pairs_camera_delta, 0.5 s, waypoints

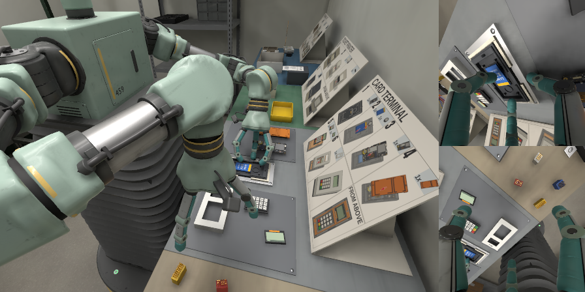R -18 122 424, 3 80 60, -100 -3 9, 142, tips 0 -82 147, 71 41 147, -71 41 147. L 104 38 711, -9 98 18, 25 -15 96, 59, tips 0 37 147, 33 -19 146, -32 -19 147. Base. Camera 486, -3 -80 -60

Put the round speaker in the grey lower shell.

R: position x=+0 y=+0 z=+0 | L: position x=+73 y=+11 z=-17 rotation rx=+0.0 ry=+0.0 rz=-0.1 grip=-1 thumb thumb_x=+0 thumb_y=+0 thumb_z=+0 index index_x=+0 index_y=+0 index_z=+1 middle middle_x=+0 middle_y=+0 middle_z=+0 | base forward=+0 left=+0 turn_left=+0.0
